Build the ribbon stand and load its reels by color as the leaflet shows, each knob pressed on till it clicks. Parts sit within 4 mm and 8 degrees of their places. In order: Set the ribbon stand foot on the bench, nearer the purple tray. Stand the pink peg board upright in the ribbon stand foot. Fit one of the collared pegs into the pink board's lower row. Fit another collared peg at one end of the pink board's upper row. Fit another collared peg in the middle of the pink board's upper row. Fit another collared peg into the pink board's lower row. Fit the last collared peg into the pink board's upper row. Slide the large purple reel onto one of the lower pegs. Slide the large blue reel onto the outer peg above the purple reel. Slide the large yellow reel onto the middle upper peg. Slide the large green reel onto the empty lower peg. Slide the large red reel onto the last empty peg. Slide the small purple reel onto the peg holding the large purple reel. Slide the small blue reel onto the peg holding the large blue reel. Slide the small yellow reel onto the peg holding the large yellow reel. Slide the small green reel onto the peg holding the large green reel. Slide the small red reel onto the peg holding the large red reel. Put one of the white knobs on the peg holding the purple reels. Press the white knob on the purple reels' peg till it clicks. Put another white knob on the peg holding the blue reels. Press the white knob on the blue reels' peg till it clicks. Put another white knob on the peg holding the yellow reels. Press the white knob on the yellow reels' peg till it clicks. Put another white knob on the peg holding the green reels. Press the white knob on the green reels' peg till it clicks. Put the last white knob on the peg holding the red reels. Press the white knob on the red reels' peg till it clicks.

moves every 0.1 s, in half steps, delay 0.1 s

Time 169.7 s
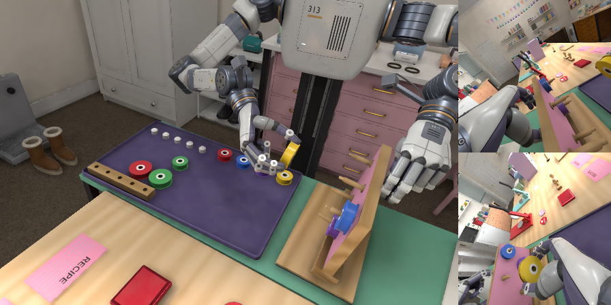C537 R532590371585518451449547428051t515513625i524579625m506580625r490543556l478542551e467597484 L575591350474595482545529585046t515484624i524424625m507423625r490460566l479461559e677534400

R569512459496504491500
R554516469
R540516478500500498500e532508478
R520510489e514502489
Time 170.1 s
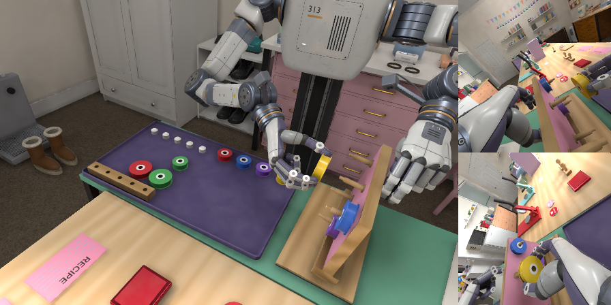C537 R546592363585510449451548427051t515513625i524579625m506580625r490543556l478542551e480605475 L575591350474595482545529585046t515484624i523423626m507423625r490460566l479461559e677534400

Re503500495
hold
hold
Li501500500
hold
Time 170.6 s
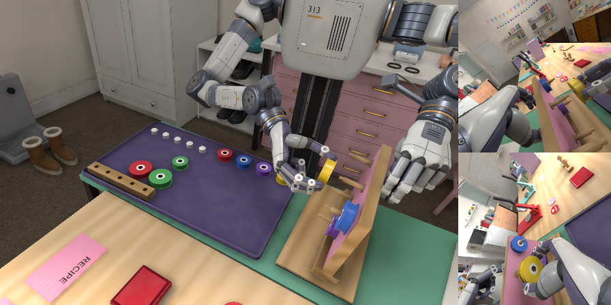C537 R547593363586510449451548427051t515513625i524579625m506580625r490543556l478542551e482605474 L575591350474595482545529585046t515484624i524423626m507423625r490460566l479461559e677534400

hold
R507498494
R516496488
R522498487
R520500487 Li500500499
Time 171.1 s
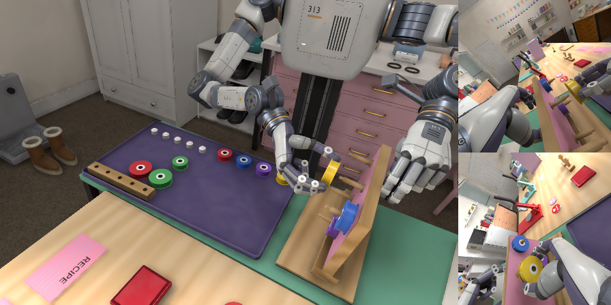C537 R549592361586510449451548427051t515513625i524579625m506580625r490543556l478542551e483605473 L575591350474595482545529585046t515484624i524423626m507423625r490460566l479461559e677534400

R516500490
R516500490
R522502489
R524502486
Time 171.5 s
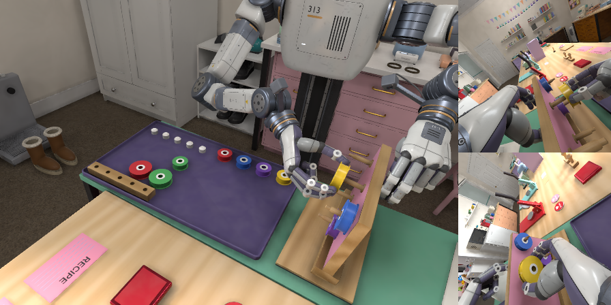C537 R553592359586510449451548427051t515513625i524579625m506580625r490543556l478542551e487605470 L575591350474595482545529585046t515484624i524423625m507423625r490460566l479461559e677534400

R527502483
R527504483
R527504483 Li499500501
R522502487500502500500e517498486
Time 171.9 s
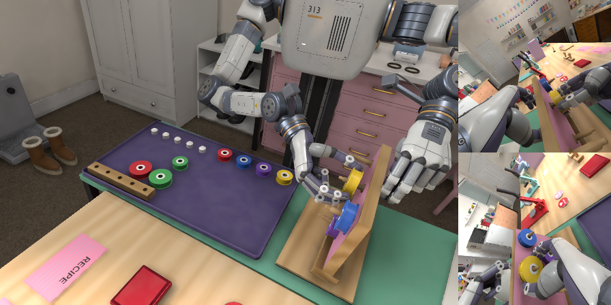C537 R559593355586510449451548427051t515513625i524579625m506580625r490543556l478542551e492605467 L575591350474595482545529585046t515484624i524423625m507423625r490460566l479461559e677534400

R515500492
hold
Li501500500
Rt500512498
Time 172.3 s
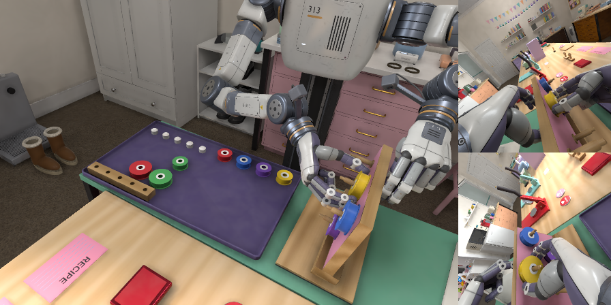C537 R561593354585510449451548428051t515513625i524579625m506580625r490543556l478542551e494605465 L575591350474595482545529585046t515484624i523423626m507423625r490460566l479461559e677534400

Rt500509499i500496500m500496500
Rt500503500i500499500m500499500
R500500500t500499500i500501500m500501500 Li501500500
Rt500497500i500503500m500503500
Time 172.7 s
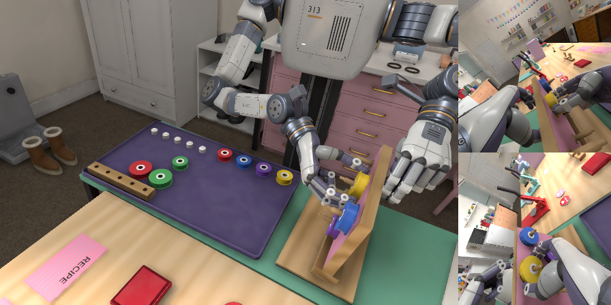C537 R561593354585510449451548428053t515512624i524580626m506580625r490543556l478542551e494605465 L575591350474595482545529585046t515484624i523423626m507423625r490460566l479461559e677534400

Rt500495500i500505500m500505500
Rt500487500i500514500m500514500r500498504l500499501
Rt500489500i500511500m500511500r500499503l501498505
Rt500493500r500498507l500499504
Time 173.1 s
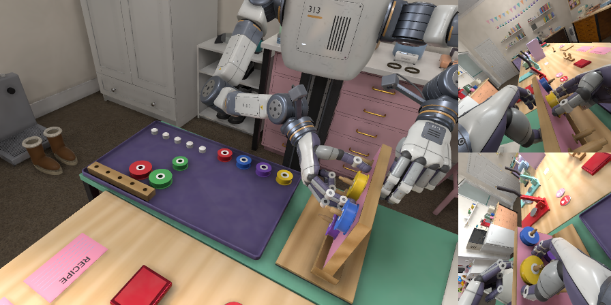C537 R561593354585510449451548428071t515504625i524590626m506590626r490542558l478541552e494605465 L575591350474595482545529585046t515484624i524423626m507423625r490460566l479461559e677534400

Rr500500504l500499503
Rr500500504l500500502
R496500501r500500502
R482494510r500500502l501500502
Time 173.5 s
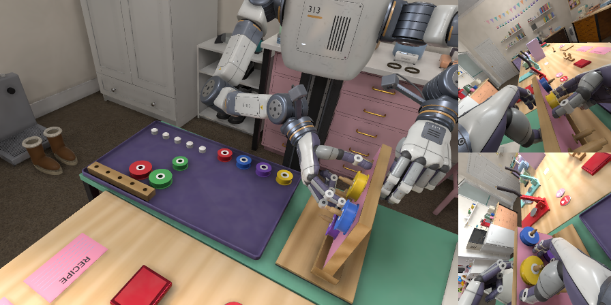C537 R561593354585510449451548428079t515500625i524593626m506594625r490542563l478540556e494605465 L575591350474595482545529585046t515484624i524423626m507423625r490460566l479461559e677534400

R462488523 Li500500499
R442486532499496504500r500500502l500500502
R431486537498492509500r500499501e428476533
R423490532496486517500r500499501e415460532
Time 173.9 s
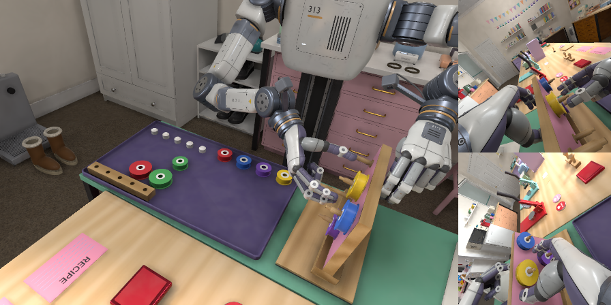C537 R552591359586512450451547427079t515500625i524593626m506594625r490541565l478540558e488605468 L575591350474595482545529585046t515484624i524423625m507423625r490460566l479461559e677534400

R426498527495482524500e417450530
R431504522494478528500l501499501
R437506519495478530500
R436508517495478532500 Li501499501
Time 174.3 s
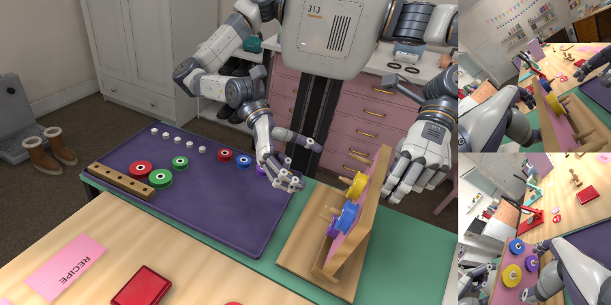C537 R538591365588525461454536419079t515500625i524593626m506594625r490540566l479539559e472596474 L575591350474595482545529585046t515484624i524423625m507423625r490460566l479461559e677534400

R438508516495478530500
R438510516495476530500
R441508518495476530500
R439508518495478532500
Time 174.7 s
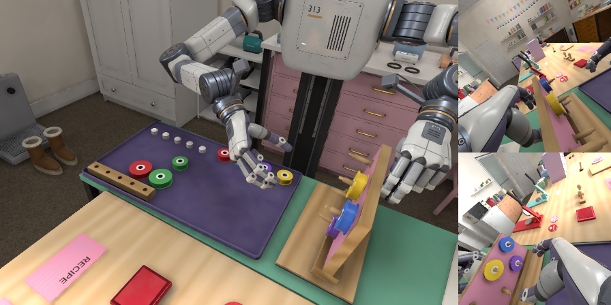C537 R525594369586543473461523411079t515500625i524593626m506594625r490540566l479539560e462586478 L575591350474595482545529585046t515484624i524422626m507423625r490460566l479461559e677534400

R439508518495478532500 Li499500500
R441510518495478530500
R442510517495476530500
R440508516495478530500
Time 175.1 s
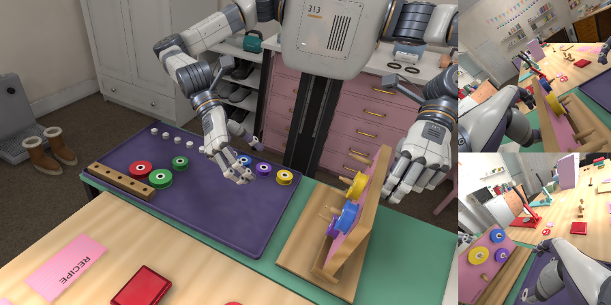C537 R512597373578560484472512405079t515500625i524593626m506594625r490540566l479539560e457580482 L575591350474595482545529585046t515484624i523422626m507423625r490460566l479461559e677534400

R441508518495478532500
R441510520495478532500 Li501501500
R443508519495476530500
R441510518495476530500
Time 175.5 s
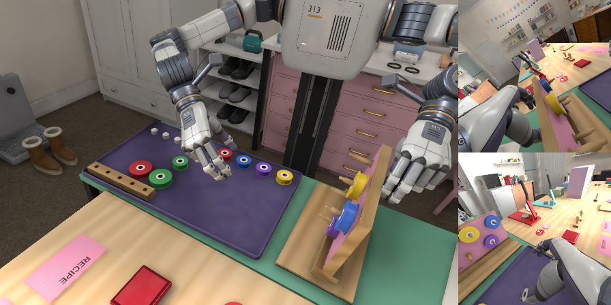C537 R499599377565576493486504401079t515500625i524593626m506594625r490540566l479539560e454576484 L575591350474595482545529585046t515484624i524423626m507423625r490460566l479461559e677534400

R442510517495478530500e488478509
R443510519495478532500
R443510519495478532500
R443512519495478532500
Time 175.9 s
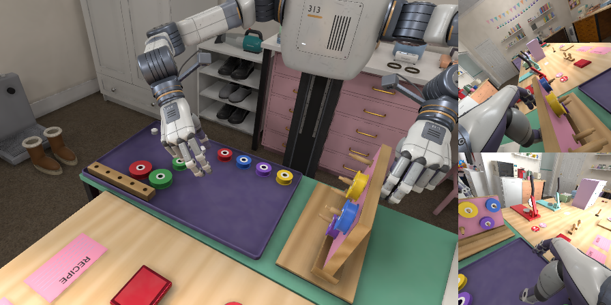C537 R486601381547588499502498400079t515500625i524593626m506594625r490540566l479539560e451572486 L575591350474595482545529585046t515484624i524423626m507423625r490460566l479461559e677534400

R443510519495478530500
R441510520495478530500 Li500500499
R443512519495478530500
R445512521495478532500
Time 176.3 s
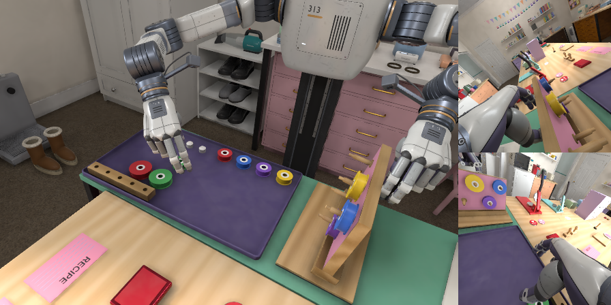C537 R474604385527596502518497402079t515500625i524593626m506594625r490540566l479539560e450570489 L575591350474595482545529585046t515484624i524423625m507423625r490460566l479461559e677534400

R445516521495478530500
R449526518496480528500
R455538517497482523500
R470540511497488515500 Li499499501
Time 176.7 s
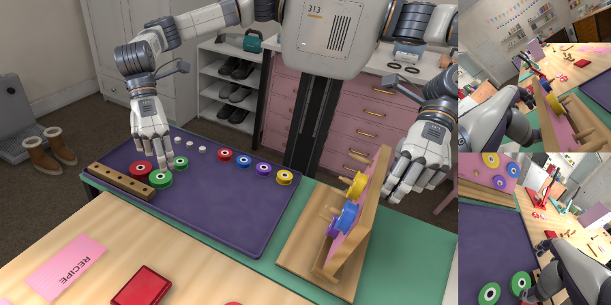C537 R462608389506600501533499406079t515500625i524593626m506594625r490540566l479539560e448569492 L575591350474595482545529585046t515484624i524423625m507423625r490460566l479461559e677534400

R485536506498494509500
R498522500
hold
Li501500500
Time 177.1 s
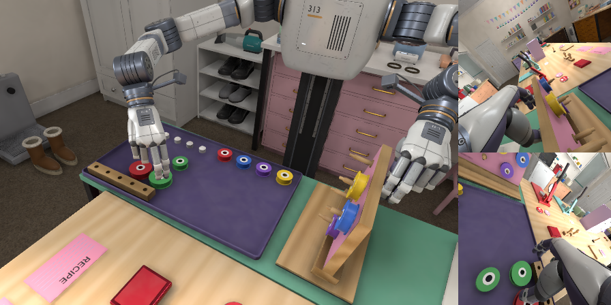C537 R459615391500600500537500407079t515500625i524593626m506594625r490540566l479539560e448571493 L575591350474595482545529585046t515484624i523422626m507423625r490460566l479461559e677534400

hold
hold
hold
hold
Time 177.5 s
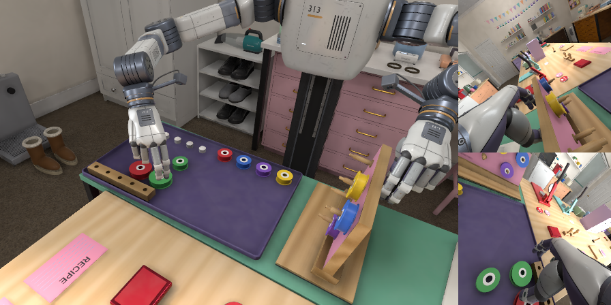C537 R459615390500600500537500407079t515500625i524593626m506594625r490540566l479539560e448571493 L575591350474595482545529585046t515484624i524423626m507423625r490460566l479461559e677534400

hold
R500514500t500504500i499496500m500495500e499498502
R500530502500502500500
R500536502t500504500i500496500m500495500
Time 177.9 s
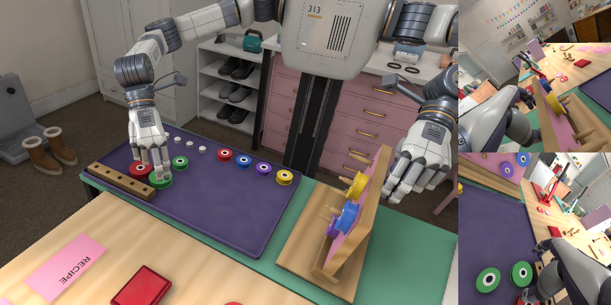C537 R459616390500600500537500407075t515501625i524591626m506591625r490540566l479539560e448571493 L575591350474595482545529585046t515484624i524422626m507423625r490460566l479461559e677534400

R500534502t500504500i500496500m500496500
R500530500t500500499i500501500m500499500 Li501501500
R500528502t500505500i500498500m500497500r500500499l500500499
R502524500t500502500m500499500r500500501l500501500
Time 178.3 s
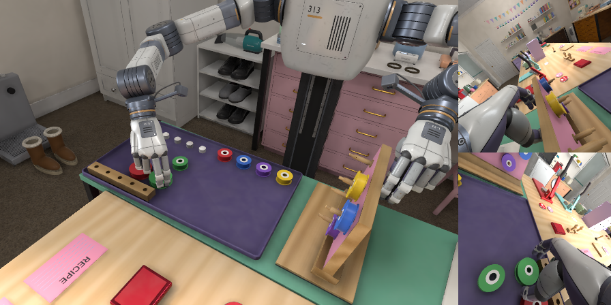C537 R459623391500600500536500407068t515505624i524589626m506587625r490540566l479539560e449573494 L575591350474595482545529585046t515484624i524423626m507423625r490460566l479461559e677534400

R500520500t500504501m500498500r499500500
R500512500t500501500m500501500r500500501
Ri500499500
Rt500499500m500501500l500499500 Li499500499
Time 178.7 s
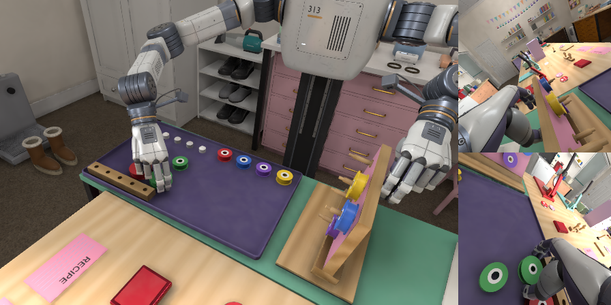C537 R459627391500600500537500407063t515508625i524587626m506586625r490540566l479540560e449575494 L575591350474595482545529585046t515484624i524423626m507423625r490460566l479461559e677534400

Rt500499500
hold
hold
Rt500504500i500496500m500495500
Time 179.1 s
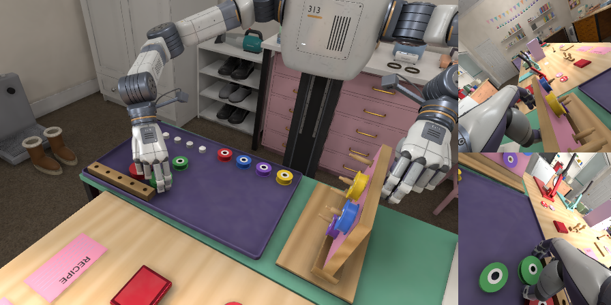C537 R459627391500600500536500407064t515507625i524586626m506587625r490540566l478539560e449575494 L575591350474595482545529585046t515484624i523423625m507423625r490460566l479461559e677534400

hold
Rt500504500i500496500m500495500 Li501499501
Rt500504500i500495500m500495500
Rt500504500i500495500m500495500
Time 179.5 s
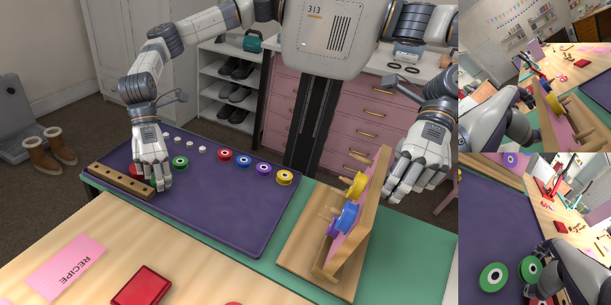C537 R459626391500600500536500407056t515511625i524582626m506582625r490540566l478539560e449575494 L575591350474595482545529585046t515484624i524423625m507423625r490460566l479461559e677534400

Rt500499500i500495500m500495500
Rt500502500i500499500m500499500
Rt500508499i500499499m500498499r500500498l500501499
Rt501514499i500497500m500497499r500500497l501500497
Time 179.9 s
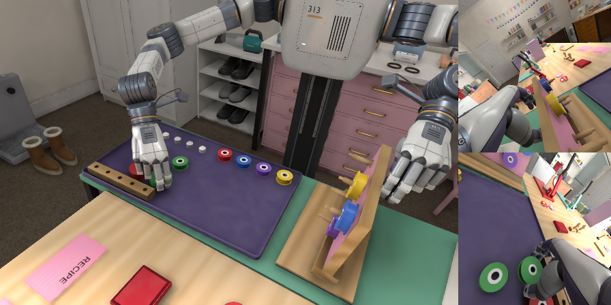C537 R459626391500600500536500407054t515510625i524579626m506579626r490540566l478539560e449575494 L575591350474595482545529585046t515484624i524422626m507423625r490460566l479461559e677534400

Rm500496499l501501497
Rt501512499i499493500m500493499r500500497
Ri499492499r500500497l501501497
Rt500511499
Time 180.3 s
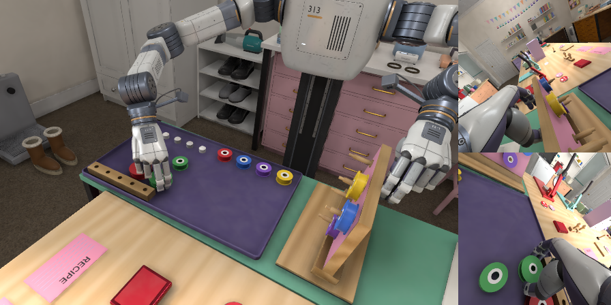C537 R459626391500600500536500407051t516513624i524580626m506579625r490540563l479540557e449575494 L575591350474595482545529585046t515484624i524422626m507423625r490460566l479461559e677534400

Rt500512499i499493499r500500497
R500494500r500500497l500500498
R500474500 Li500501500
R504452499501502498500r500501497l500500498
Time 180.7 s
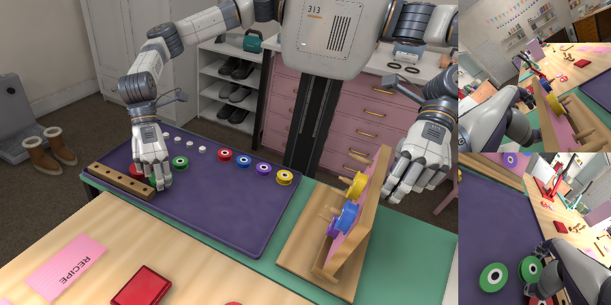C537 R459626391500600500536500407051t515513625i524579626m506579625r490540559l479540554e449575494 L575591350474595482545529585046t515484624i524423626m507423625r490460566l479461559e677534400

R514440499502506491500
R528444496504512483500
R539462493504518474500r499501499l500501499
R547480491505520470500
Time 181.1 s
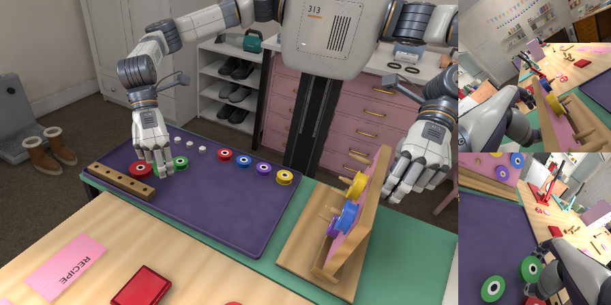C537 R463615390509600502531499405051t515513625i524579626m506579625r491541557l479540552e448572493 L575591350474595482545529585046t515484624i524423626m507423625r490460566l479461559e677534400

R550492493505522470500
R552494492505522470500r500501499l500501499e502504500
R554496492505522468500
R552496492505524468500 Li499499499
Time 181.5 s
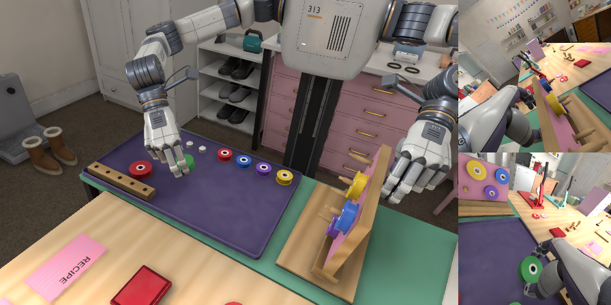C537 R475612389530595502515497401051t515513625i524579626m506579625r490542556l478542551e449573493 L575591350474595482545529585046t515484624i524423626m507423625r490460566l479461559e677534400

R552498494505524468500
R552494492505522468500
R554496494505522468500
R554496494505522468500
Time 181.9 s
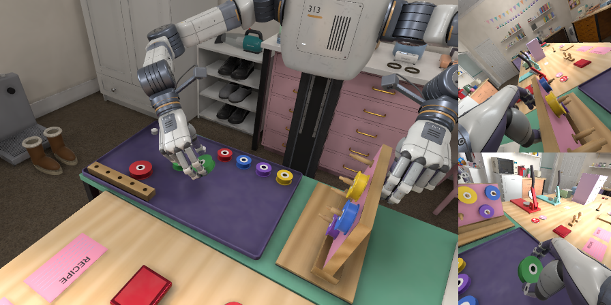C537 R487611387551586499498500400051t515513625i524579626m506579625r490542556l478542551e450576493 L575591350474595482545529585046t515484624i523423625m507423625r490460566l479461559e677534400

R552496494507522468500 Li501500501
R552496494507524468500
R554498494505524468500
R554498494505522470500 Li501500500
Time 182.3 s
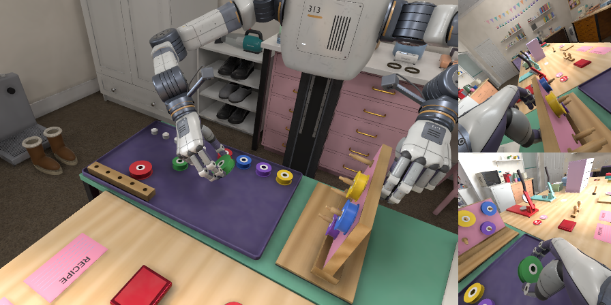C537 R498610385569572492482507402051t515513625i524579626m506579625r490542556l478542551e451579494 L575591350474595482545529585046t515484624i523422625m507423625r490460566l479461559e677534400

R554498494505522470500
R554496494505524468500
R554498496505524468500
R554496496505522468500e510520500 Li500501500
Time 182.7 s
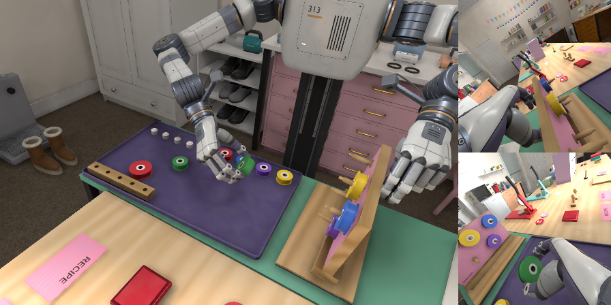C537 R510609384581556482468516406051t515513625i524579626m506579625r490542556l478542551e453584494 L575591350474595482545529585046t515484624i524422625m507423625r490460566l479461559e677534400

R554498496505522468500e514524499
R554498496505522470500e522534499
R556498495507522468500
R556498495507524468500
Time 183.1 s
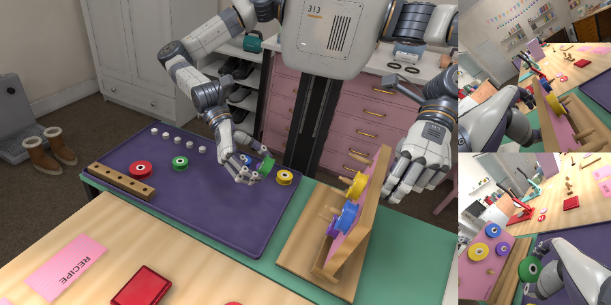C537 R522607382588538470459527413051t515513625i524579626m506579625r490542556l478542551e457590494 L575591350474595482545529585046t515484624i524423625m507423625r490460566l479461559e677534400

R558498495505524468500
R560498494505522470500
R563502489505522470500
R566508483504520472500
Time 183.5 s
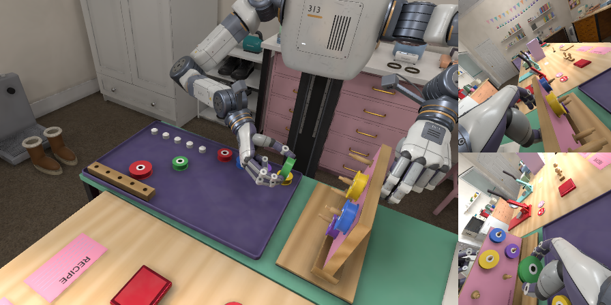C537 R534606380588520457453541422051t515513625i524579626m506579625r490542556l478542551e466602494 L575591350474595482545529585046t515484624i524423625m507423625r490460566l479461559e677534400

R568514476504514481500
R565518472504510489500
R552518476e552526476
R535514482500502498500
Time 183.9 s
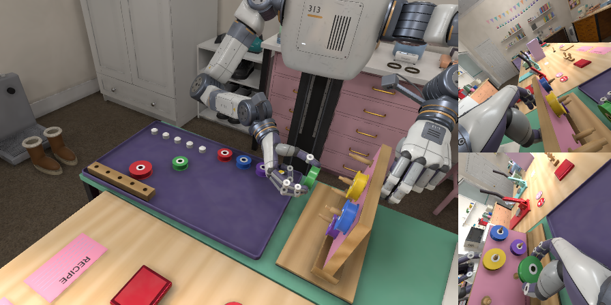C537 R548609375586510449451549427051t515513625i524579626m506579625r490542556l478542551e483614491 L575591350474595482545529585046t515484624i524423625m507423625r490460566l479461559e677534400

R516506490
hold
Li500499500
hold
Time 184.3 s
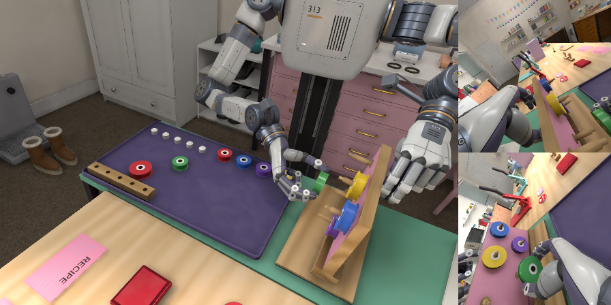C537 R551610373586509449451549427051t515513625i524579626m506579625r490542556l478542551e487616488 L575591350474595482545529585046t515484624i524423625m507423625r490460566l479461559e677534400

hold
hold
hold
hold
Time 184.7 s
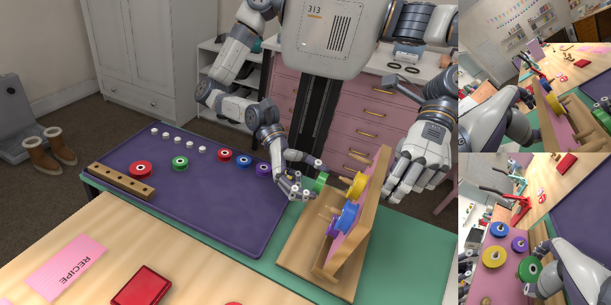C537 R551610373586509449451549427051t515513625i524579626m506579625r490542556l478542551e487616488 L575591350474595482545529585046t515484624i524423625m507423625r490460566l479461559e677534400

R509502496500500502500
R518502490
R522502489
R518502490
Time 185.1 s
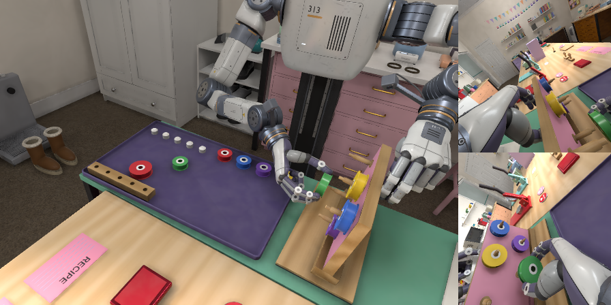C537 R553610372585510449451548427051t515513625i524579626m506579625r490542556l478542551e489616487 L575591350474595482545529585046t515484624i524423625m507423625r490460566l479461559e677534400

R516502490
R516502490
R520502487 Li499500500
R525502486
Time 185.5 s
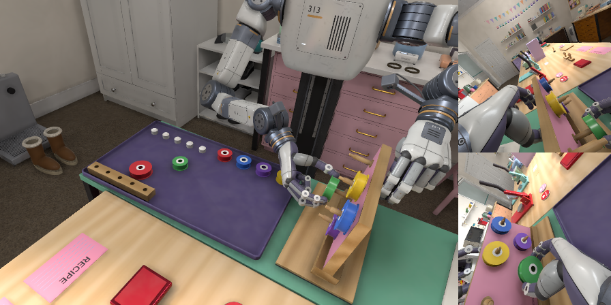C537 R557611370585510449451548427051t515513625i524579626m506579625r490542556l478542551e492617485 L575591350474595482545529585046t515484624i524423625m507423625r490460566l479461559e677534400

R527502483
R527502483 Li501500500
R525502484500502502500
R522502487e517500486
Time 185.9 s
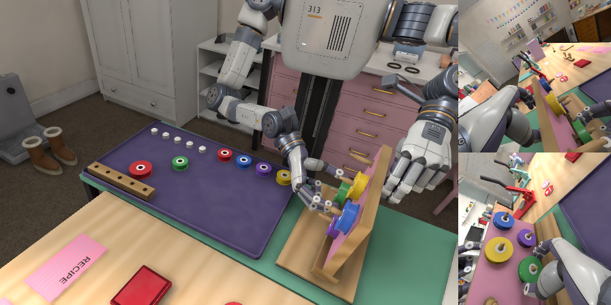C537 R562611367585510449451548428051t515513625i524579626m506579625r490542556l478542551e497618481 L575591350474595482545529585046t515484624i523423625m507423625r490460566l479461559e677534400

R515502492
hold
hold
Li501500500
